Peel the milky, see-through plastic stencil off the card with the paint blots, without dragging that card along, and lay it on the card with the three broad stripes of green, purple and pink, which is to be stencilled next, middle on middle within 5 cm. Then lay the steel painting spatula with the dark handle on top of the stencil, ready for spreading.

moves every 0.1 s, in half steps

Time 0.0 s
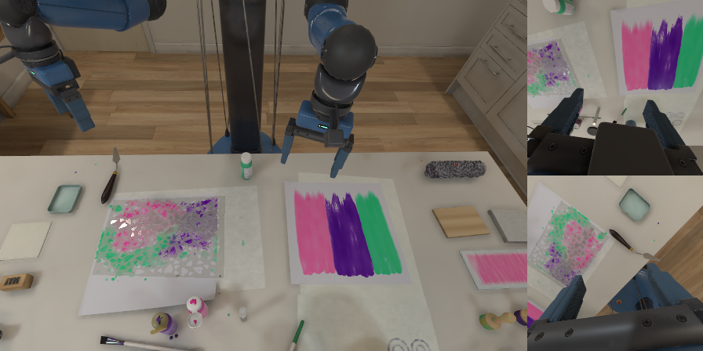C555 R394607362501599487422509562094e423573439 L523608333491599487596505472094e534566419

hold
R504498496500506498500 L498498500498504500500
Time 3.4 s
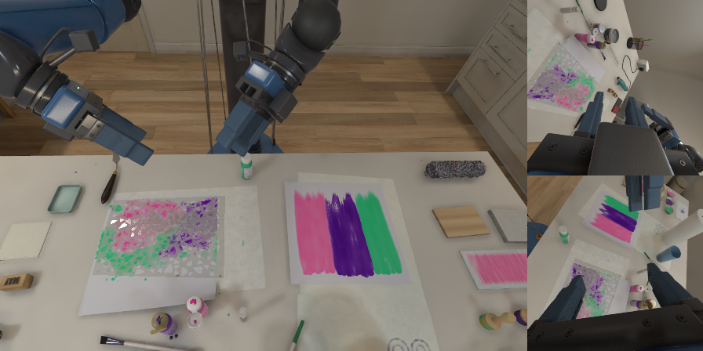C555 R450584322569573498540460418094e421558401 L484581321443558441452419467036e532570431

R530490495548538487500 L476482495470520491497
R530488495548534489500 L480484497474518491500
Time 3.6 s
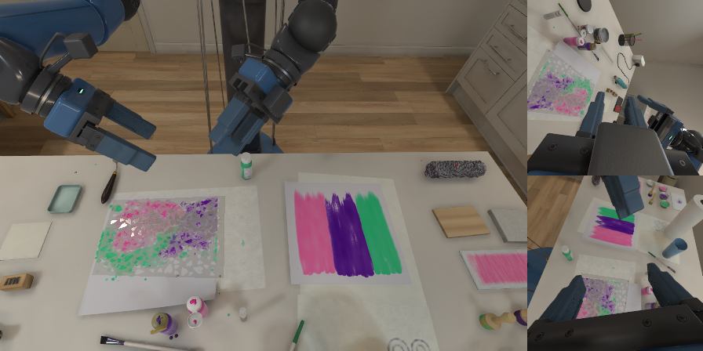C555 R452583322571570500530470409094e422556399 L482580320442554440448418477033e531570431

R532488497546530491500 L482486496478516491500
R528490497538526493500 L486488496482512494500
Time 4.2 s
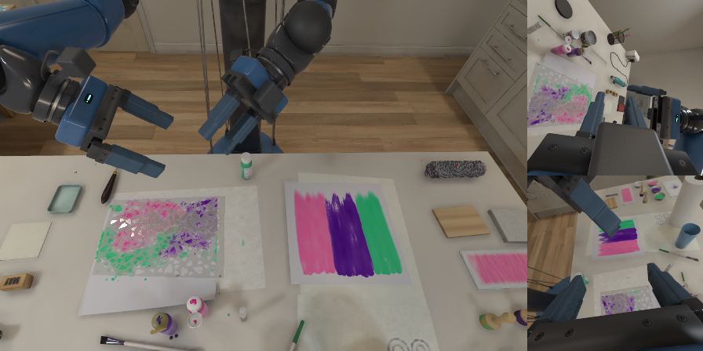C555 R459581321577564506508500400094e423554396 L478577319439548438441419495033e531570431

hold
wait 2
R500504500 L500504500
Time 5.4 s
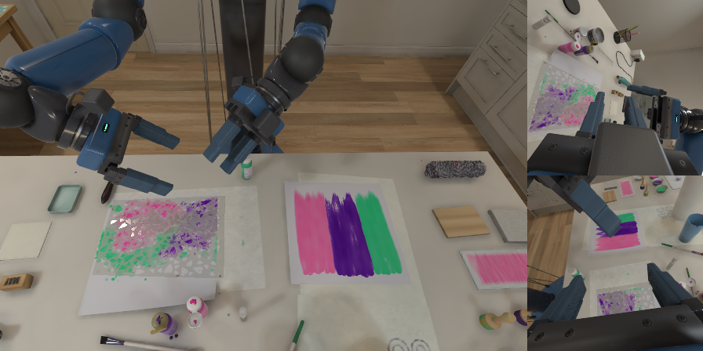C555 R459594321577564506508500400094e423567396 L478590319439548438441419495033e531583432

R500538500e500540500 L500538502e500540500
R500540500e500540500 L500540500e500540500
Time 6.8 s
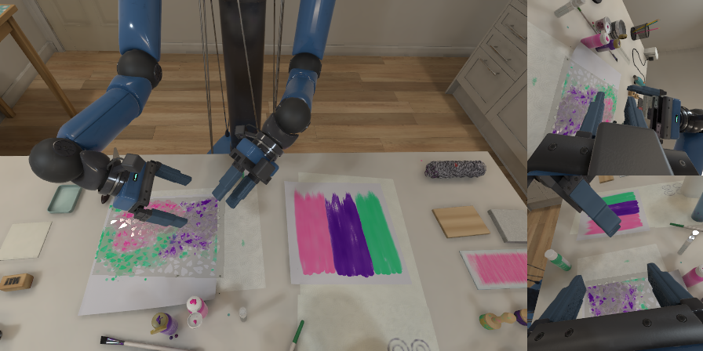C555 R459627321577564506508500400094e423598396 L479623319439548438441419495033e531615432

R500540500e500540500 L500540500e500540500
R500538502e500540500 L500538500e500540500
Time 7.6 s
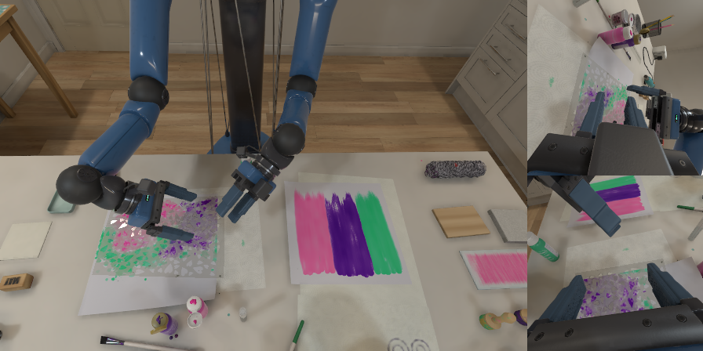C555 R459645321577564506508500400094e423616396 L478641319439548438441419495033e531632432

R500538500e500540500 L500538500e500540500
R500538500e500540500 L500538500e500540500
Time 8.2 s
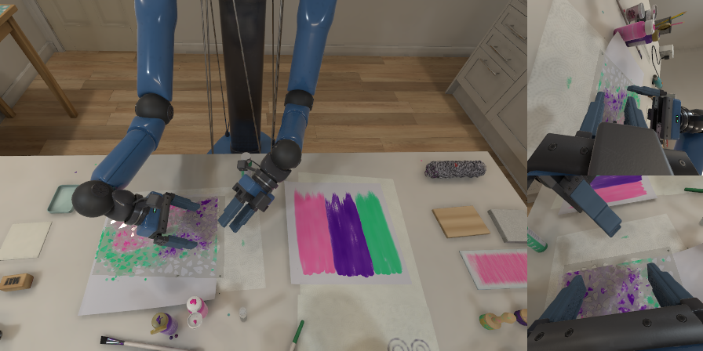C555 R459658321577564506508500400094e423630396 L478654319439548438441419495033e531646432

R500520500e500530498 L500520500e500530498
R500512500e500516500 L500512500e500516498
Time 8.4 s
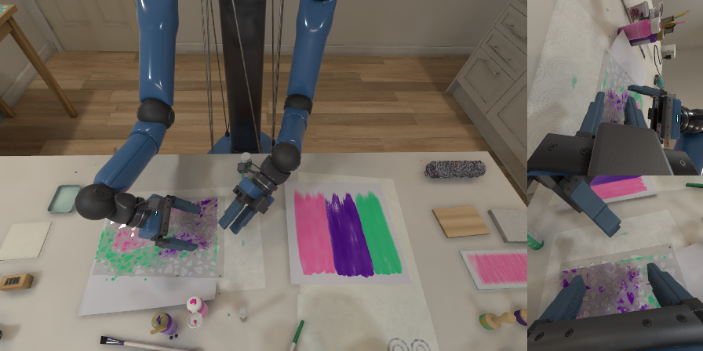C555 R459660321577564506508500400094e423633396 L478656319439549438441419495033e531650431

hold
R500502502
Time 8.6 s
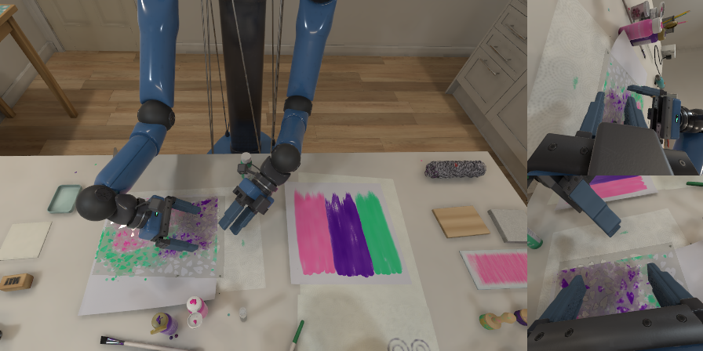C555 R459660321577564506508500400094e423634396 L478657319439548438441419495033e531650431

hold
hold
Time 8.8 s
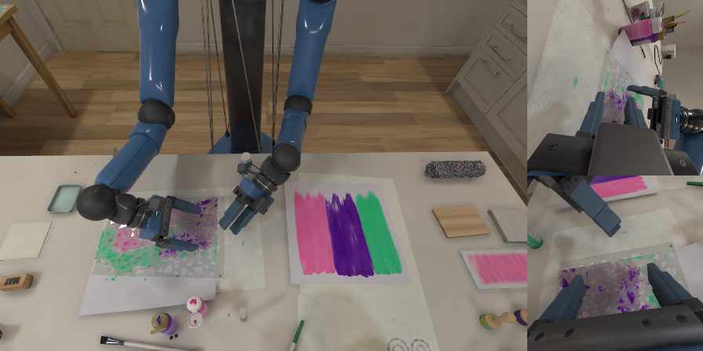C555 R459661321577564506508500400094e423634396 L478657319439548438441419495033e531650431

hold
R502512500 L500506500
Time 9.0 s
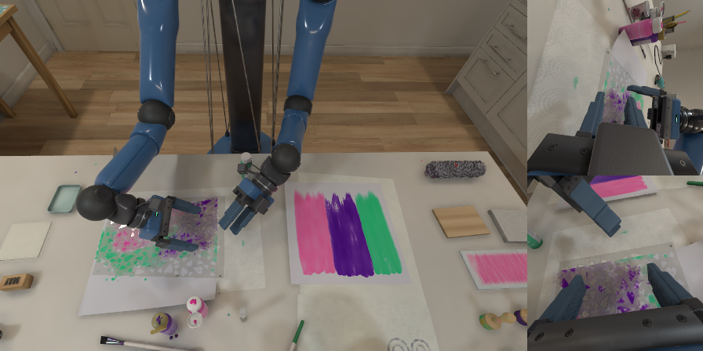C555 R459661321577564506508500400094e423634396 L478657319439548438441419495033e531650431

R504522500 L500510500
R504526502 L500512500
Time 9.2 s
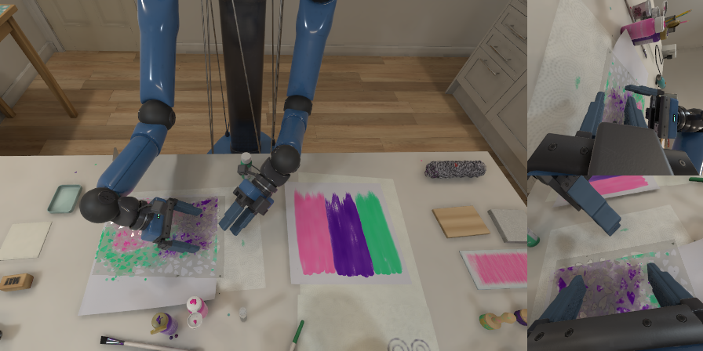C555 R459664321577564506508500400094e423634396 L478659319439548438441419495033e531650431

R502524500 L500514500
R500520500 L498514500
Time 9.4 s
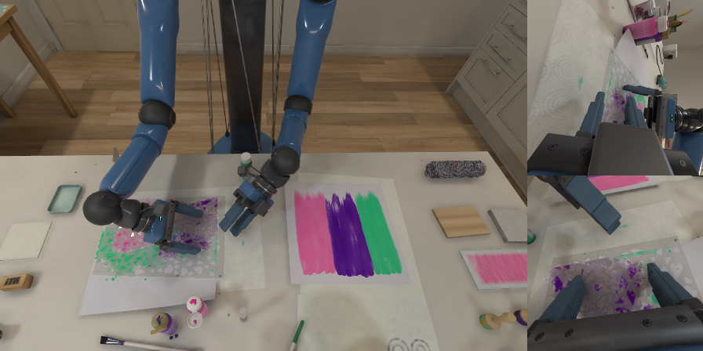C555 R459666321577564506508500400094e423634397 L478660319439548438441419495033e531650432

R500518500 L498512500
hold
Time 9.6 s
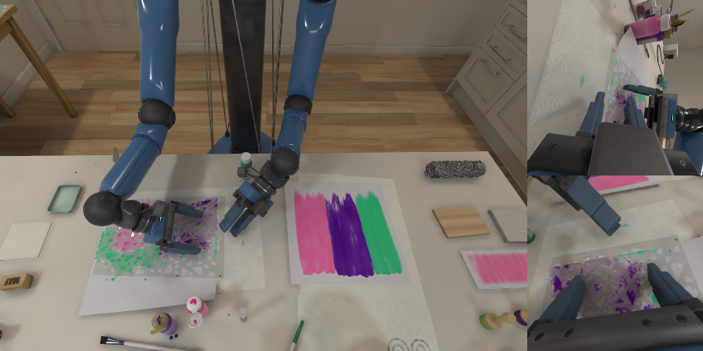C555 R459666321577564506508500400094e423634396 L478661320439548438441419495033e531650432

hold
R500514500
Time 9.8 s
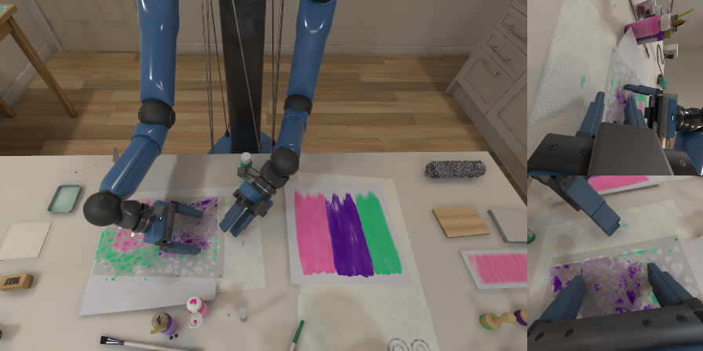C555 R459666321577564506508500400094e423634396 L478661320439548438441419495033e531650432

R500514500500500502490
R500514500500500502490
R500514500500500502490
hold
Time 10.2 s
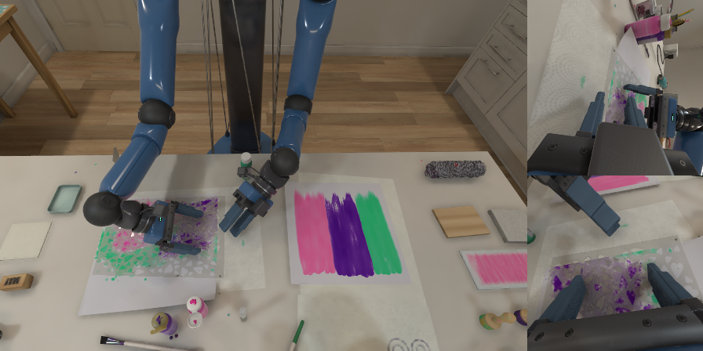C555 R459666321577563506508500400094e423634396 L478661320439548438441419495033e531650432

L500502498
R500514500500500502490
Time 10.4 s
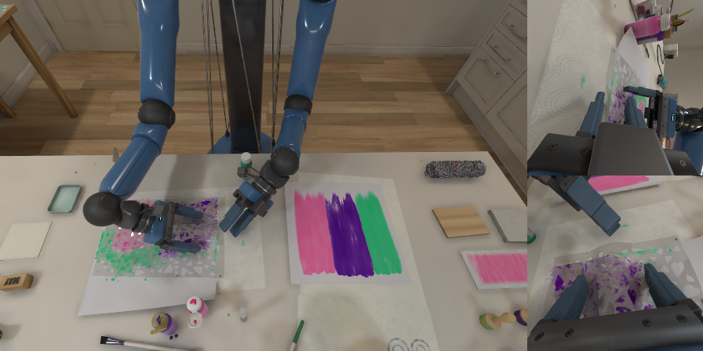C555 R459666321577563506508500400086e423634396 L478661320439548438441419495033e531650432

hold
R500514500500502502496
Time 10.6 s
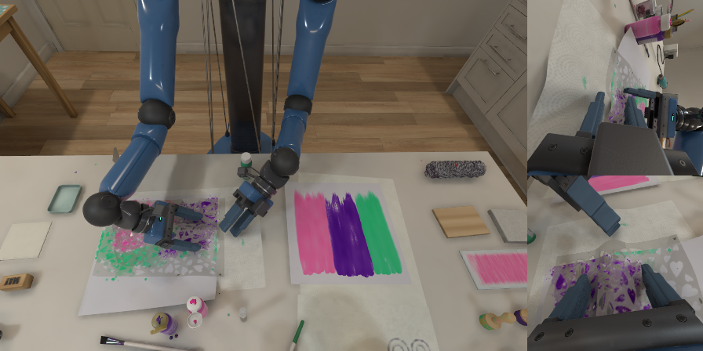C555 R459666321577563506508500400077e423634396 L478661320439548438441419495033e531650432

hold
R500514502500500504490
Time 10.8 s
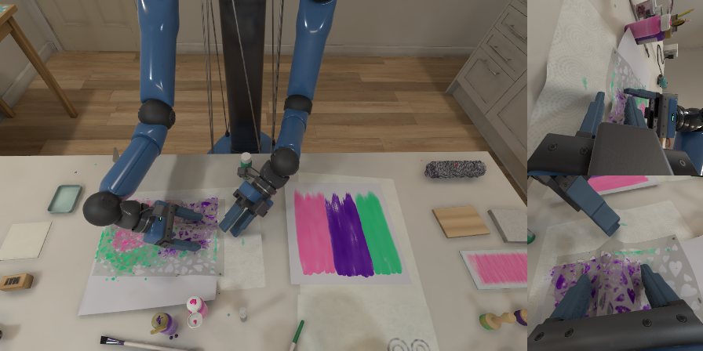C555 R459666321577563506508500400075e423634396 L478661320439548438441419495033e531650432

hold
R500516500500500502508
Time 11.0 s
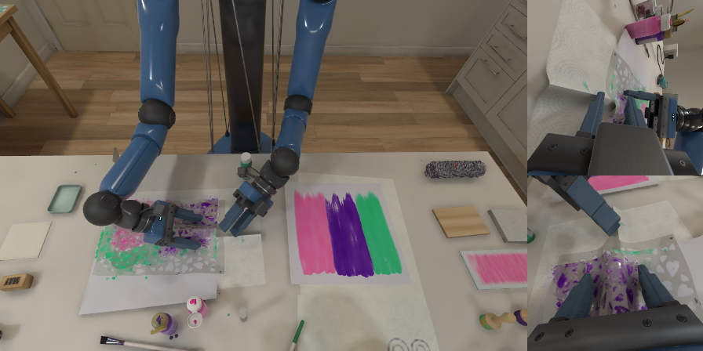C555 R459666321577564506508500400067e423634396 L478661320439548438441419495033e531650432

hold
hold
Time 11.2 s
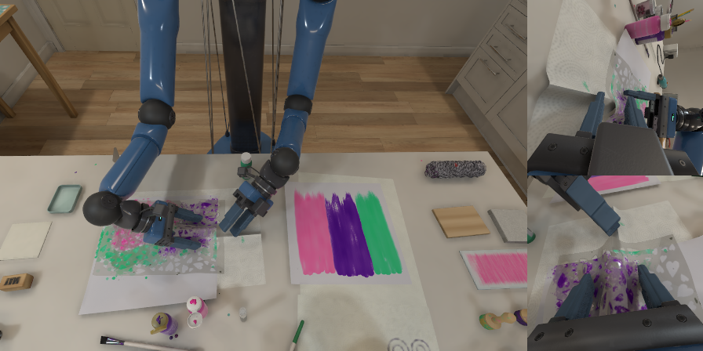C555 R459666321577564506508499400073e423634396 L478661320439548438441419495033e531650432

R500502498500500500500
hold
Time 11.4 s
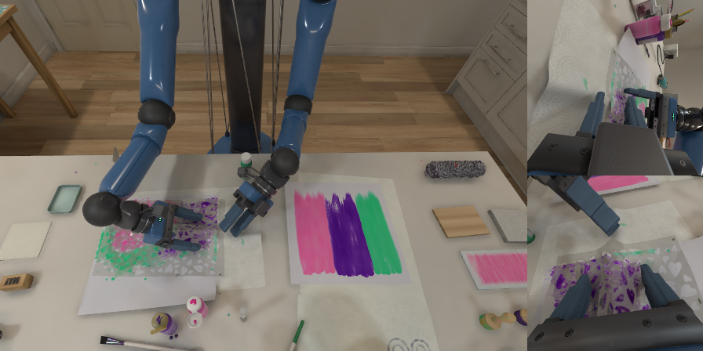C555 R459666321577563506508500400076e423634396 L478661319439548438441419495033e531650432

hold
hold
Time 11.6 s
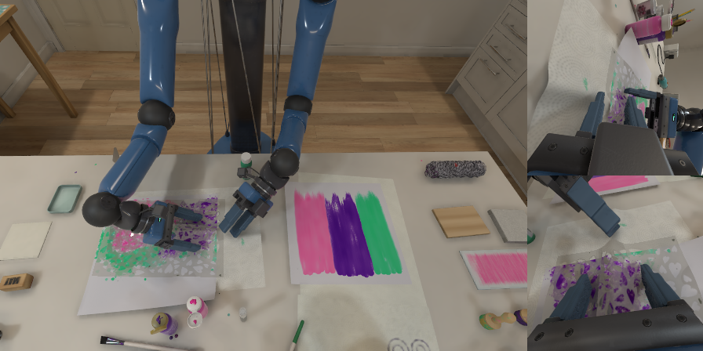C555 R459666320577563506508500400076e423634396 L478662319439548438441419495033e531650432

hold
R500502500500500500497 L492504498500500502500
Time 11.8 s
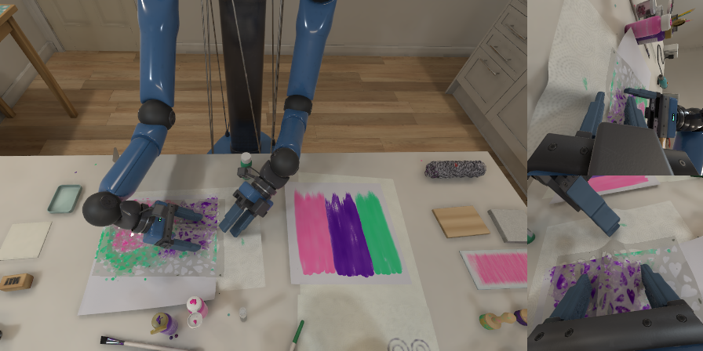C555 R459666320577563506508500400076e423634396 L478661319439548438441419495033e531650432

R500502500500500500496 L484508498498500504500
R500502500500500500509 L478506499498502506500
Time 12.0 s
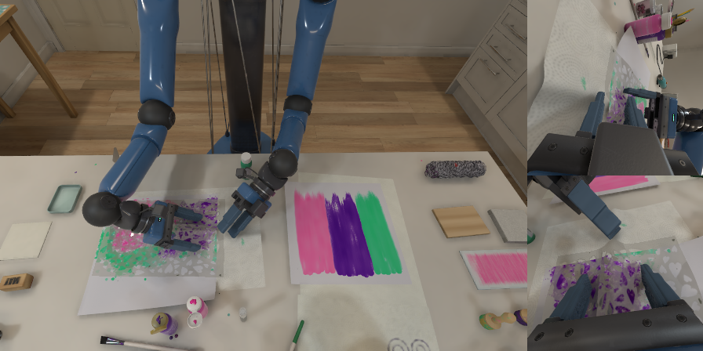C555 R459666320577563506508500400076e423634396 L477662319438547437442418496033e531650432

R500502500500500502518 L478504499
L486500498500500502500
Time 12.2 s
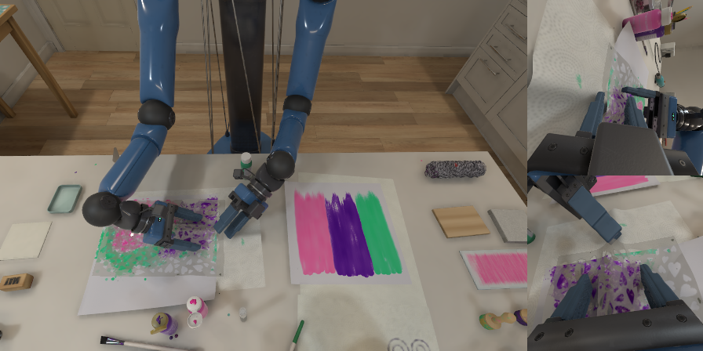C555 R459666320577563506508500400074e423634396 L475662319437546438444417496033e530650432

R500502500500500500500
hold
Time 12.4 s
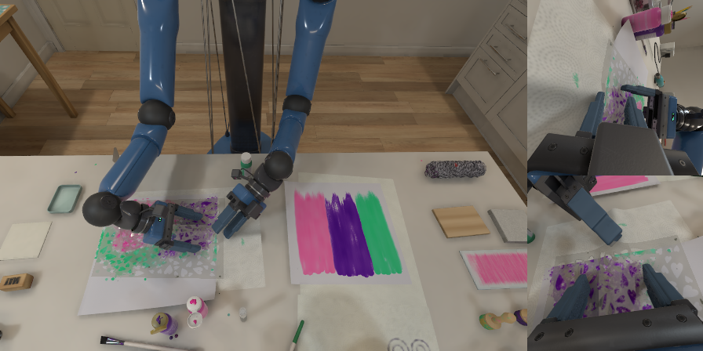C555 R459666320577564506508500400081e423634396 L473662319436546438444417496033e530650432

hold
hold
L498500500500500500496
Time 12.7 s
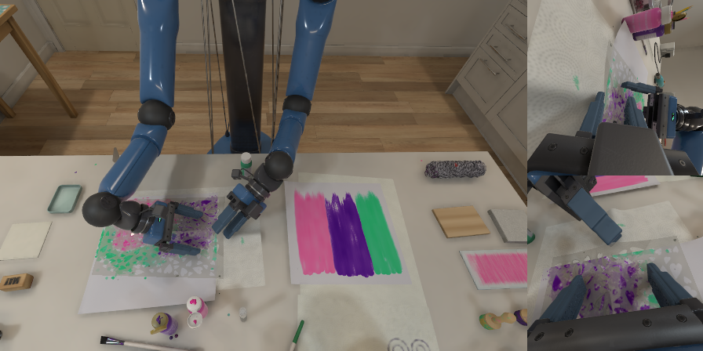C555 R459666320577563506508500400093e423634396 L473663319436546438444417496033e530650432

R500498502 L494496500500500502500
R500496502 L490490500500500504500
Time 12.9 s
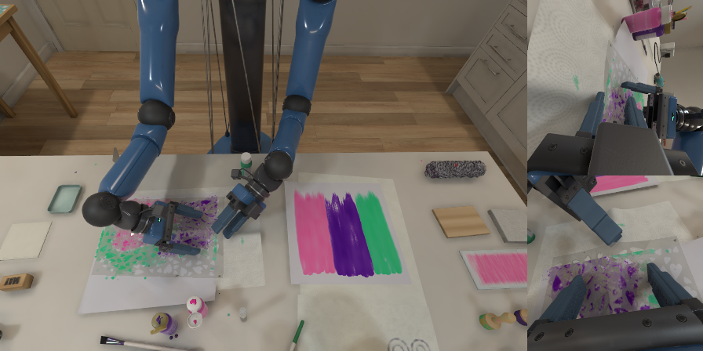C555 R459666320577563506508500400093e423634396 L473662319436546438444417496033e530650432

R500496500 L486490500500500504496
L484494498
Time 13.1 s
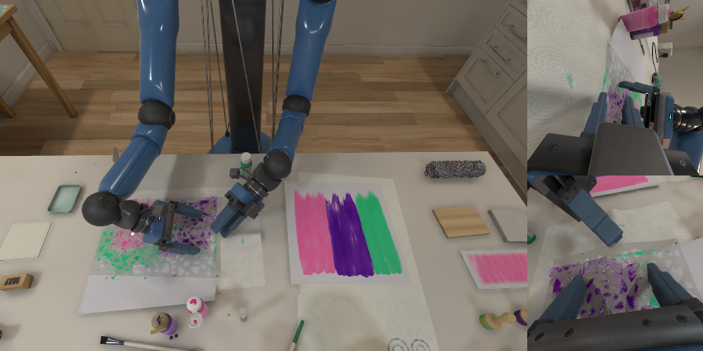C555 R459666321577563506508500400094e423634396 L472661319436544438446416496026e530650431

L484498498500500500496
L488500500
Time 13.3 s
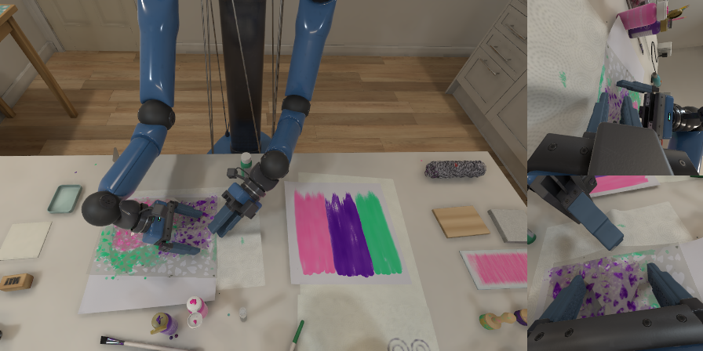C555 R459666320577563506508500400094e423634396 L470661319436544438446416496022e529650431

L494500500500500500496
L498500500
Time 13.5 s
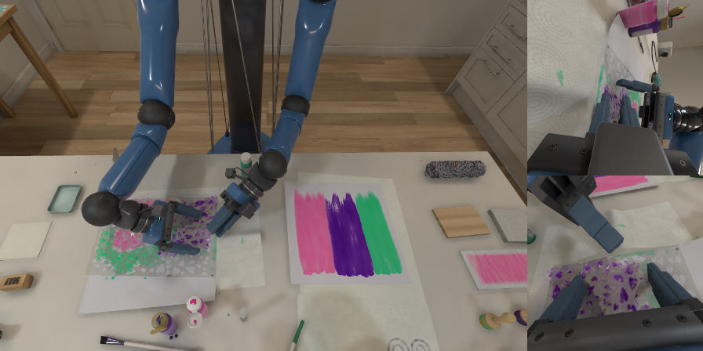C555 R459666320577563506508500400094e423634396 L469661319436545438446416496018e529650431

L498500500500500500496
hold
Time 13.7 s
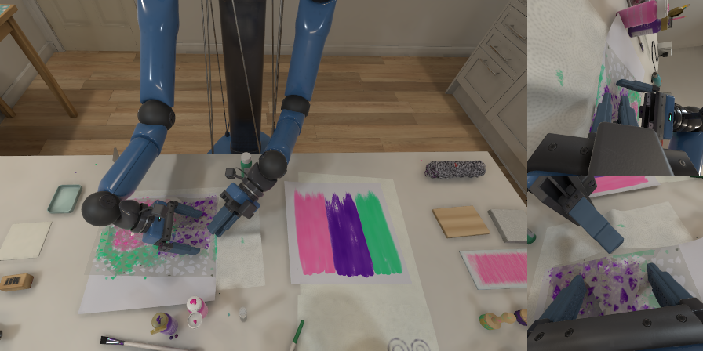C555 R459666320577563506508500400094e423634396 L469661319436545438446416496014e529650431

L500498500500500500496
hold
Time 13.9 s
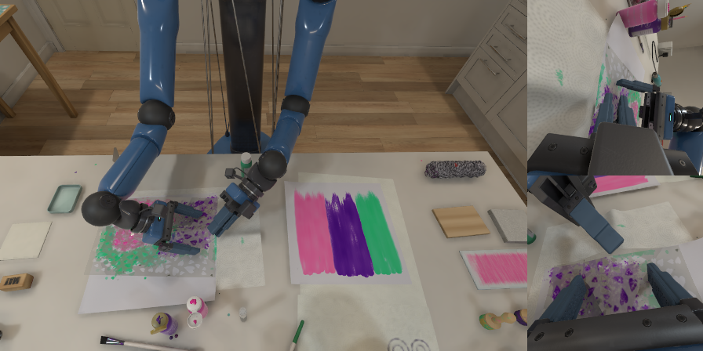C555 R459666320577563506508500400094e423634396 L469661319436545438446416496010e529650431

L500500500500500500497
hold
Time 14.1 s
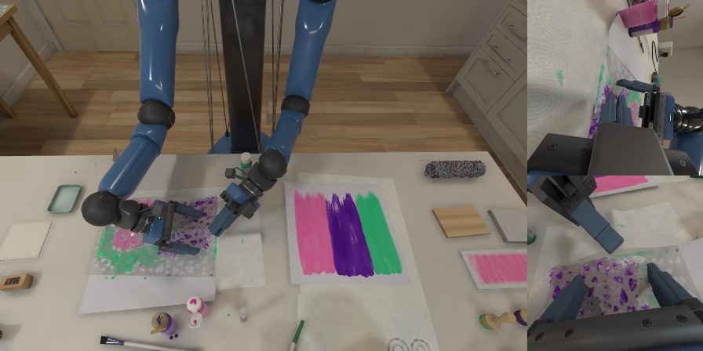C555 R459666320577563506508500400094e423634396 L469661319436545438446416496005e529650431

L498500500498500500497
hold
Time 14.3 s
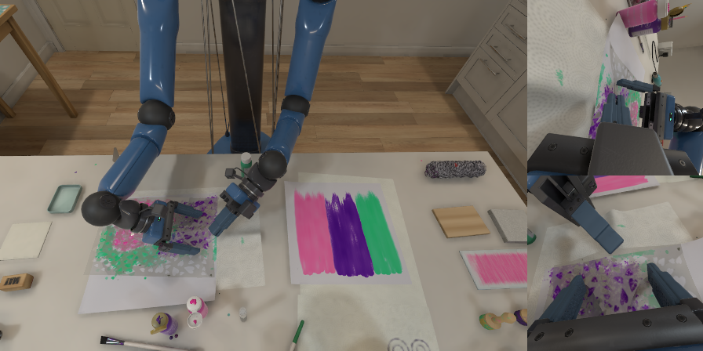C555 R459666320577563506508500400094e423634396 L469661319436545438446416496002e529650431

L500498500
hold
hold
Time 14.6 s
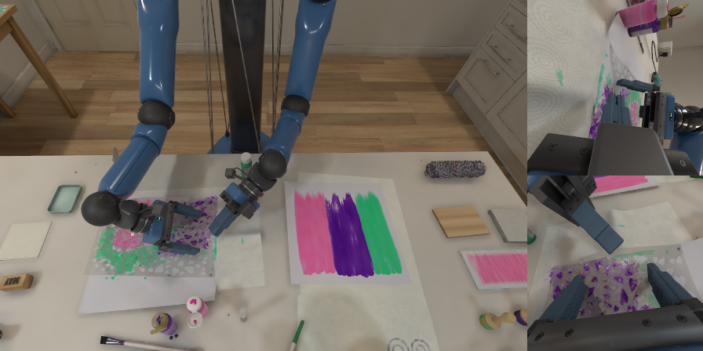C555 R459666320577563506508500400094e423634396 L469661319436544438446416496002e529650431

R500482500500506502497 L500498500500500500506
R496466500502514504506
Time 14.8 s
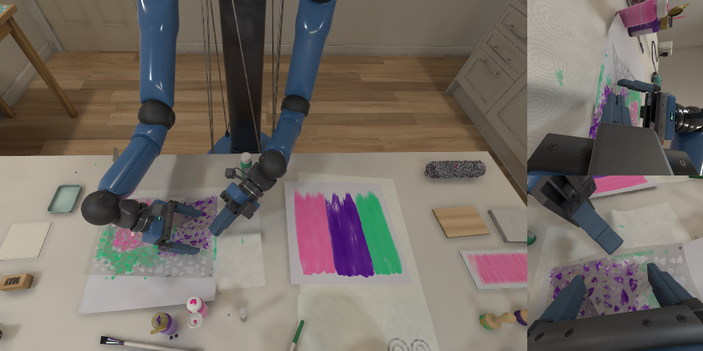C555 R459665320577564505507500400094e423634397 L469661319436544438446416496002e529650431

R484462500502518506500 L500500500
R470466501502522506500 L498498500
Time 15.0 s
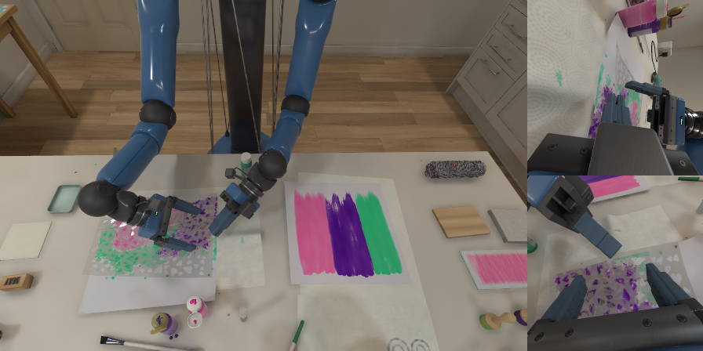C555 R458661320576565501501501400091e423636399 L469661319436544438446416496002e529650431

R454474499502528506497 L494482500
R440480502502532508500 L488464500
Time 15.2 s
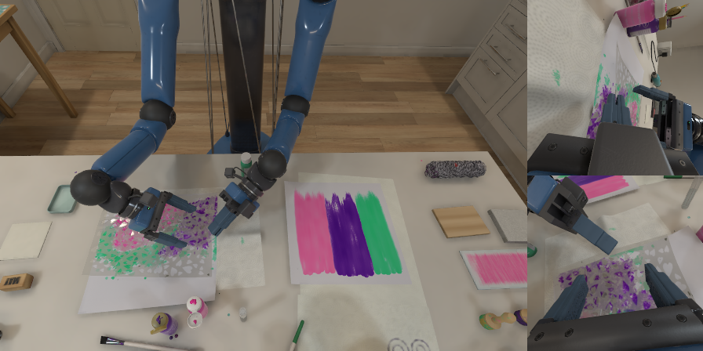C555 R453657320573568492488501401087e421638401 L468659318436544437446416496002e528650430

R428480506502532508496 L480448499
R418478510502534506500 L476436499
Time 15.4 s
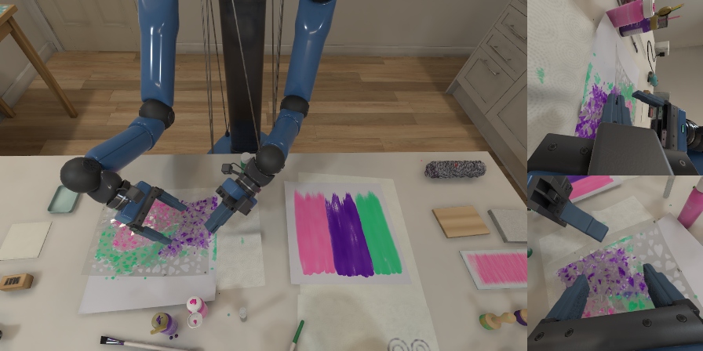C555 R445655321570570484476502403083e419640405 L466654318436544437446416496002e527649429

R412476518502534506496 L476432499
R415478526502534506500 L474430499
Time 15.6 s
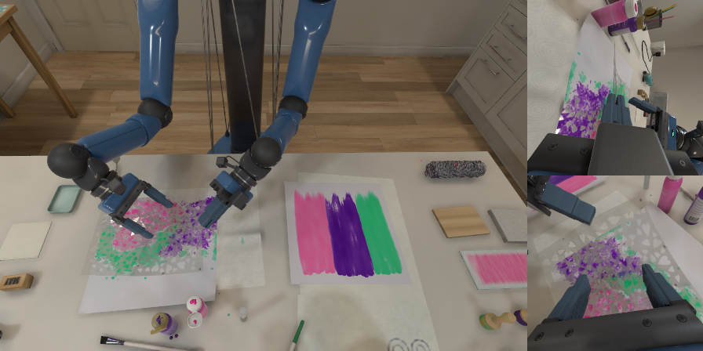C555 R437653322566571477466502406079e416641408 L464648318436545437446416496002e526648426

R431480528502534504497 L474430499
R447482525500534502500 L474428499
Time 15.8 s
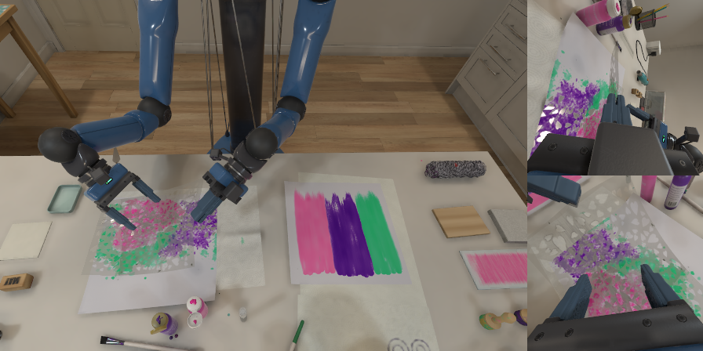C555 R428650325561573469454502411076e415643412 L461640318436544437446416496002e523646423

R455484527500534502496 L470422499
R455484531500534504500 L468418497
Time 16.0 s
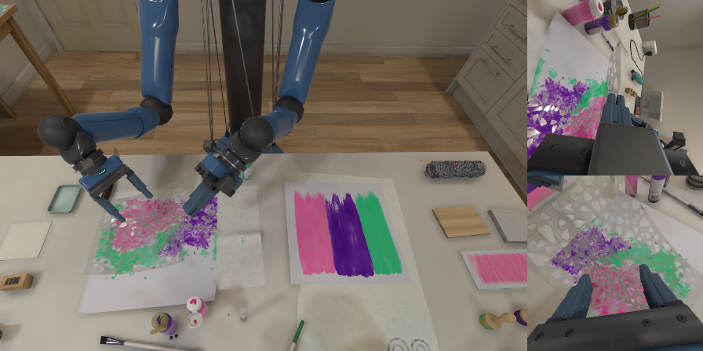C555 R421648329555573459439501420072e415646417 L457630318436544437446416496002e521644419

R449482537500534502497 L470416499
R445480541498534500500 L474412499
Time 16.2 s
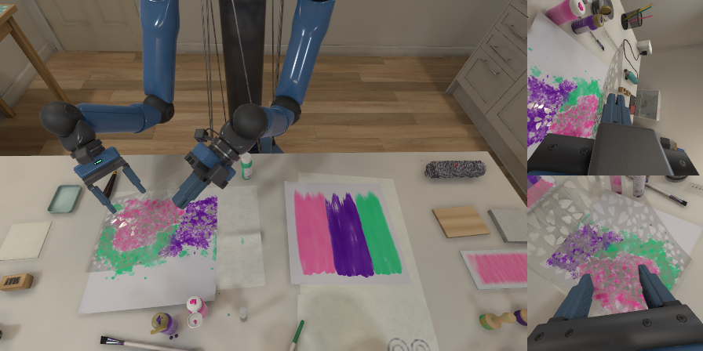C555 R416646333548574452429500429069e415647421 L454621317436545438446416496002e518640414

R443480545498534500496 L486408500
R443480546498534500500 L502406502
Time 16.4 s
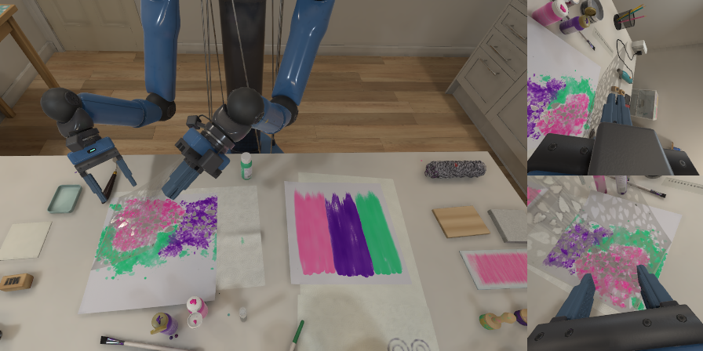C555 R409644338541573446421500439065e415649426 L452611317436545437445416496002e515637409

R447480543498534500497 L524406501
R453482539496534500500 L544410503
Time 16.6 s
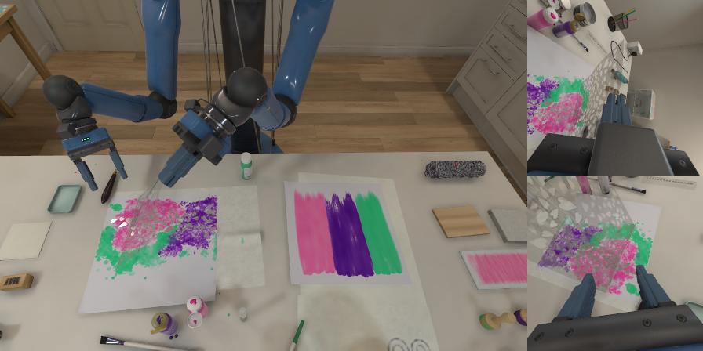C555 R403642343534572440413499451062e415650431 L454600318436544437445416496002e513632404

R461488529494534500496 L564422504
R469492521494534498500 L580440504
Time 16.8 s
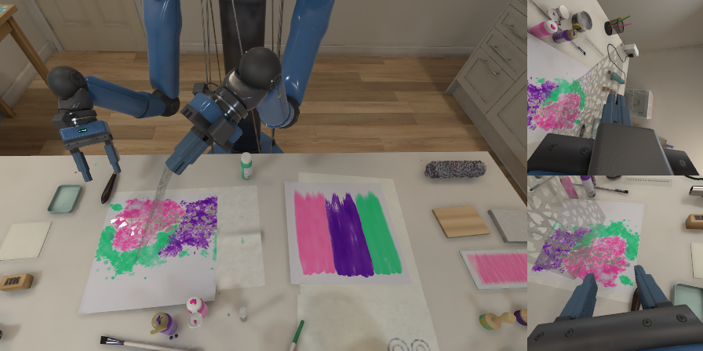C555 R399640346525571434407499463058e417652435 L461591318436544437446416496002e515629400

R469498523494532498497 L592462504
R465506527494532498500 L600482505502500496500
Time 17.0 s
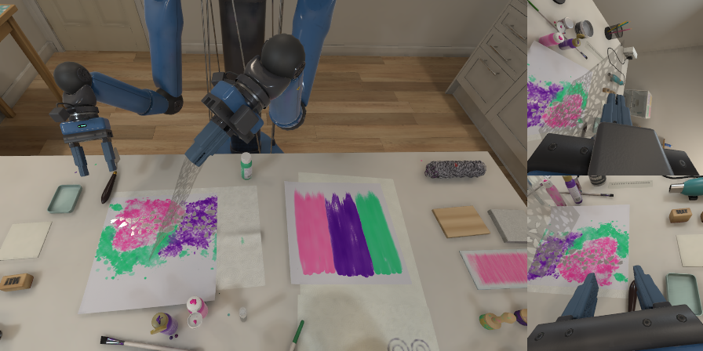C555 R396640348520570431404499472055e419653439 L468587318436544437446416496002e520628397

R463526527494530498497 L604498505
R467546525494530498495 L604506505500500496500
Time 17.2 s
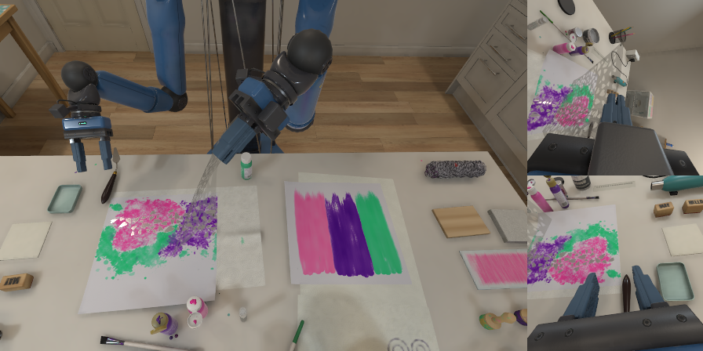C555 R391642352510567427401499486052e422654444 L483586319437546438444417496002e527628396

R478550517494524498500 L604510505500500496500
R492540506496516500500 L604510505500500496500
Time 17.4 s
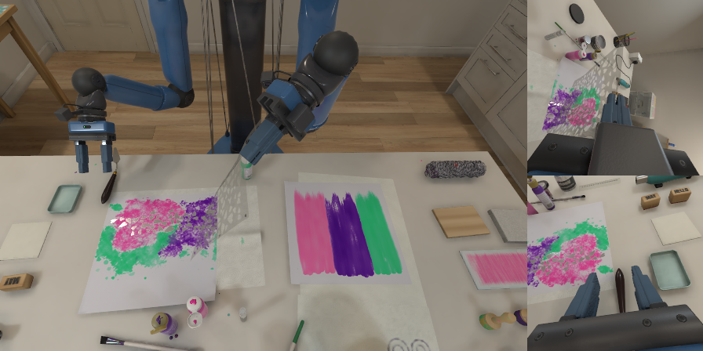C555 R388648354503565424400500496050e427655451 L495587320437547438443418496002e534629396

R498524500498510500500 L604512505500500496500
L602512505502500496500
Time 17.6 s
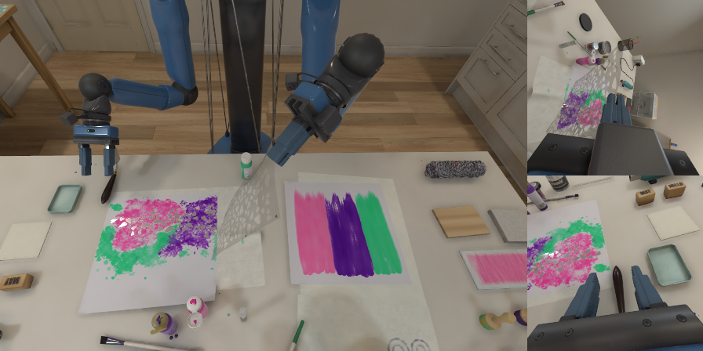C555 R388651354500565424400500500050e429655453 L506588320438547438442419496002e540630397

L602514505502500496500
L602516505500500494500
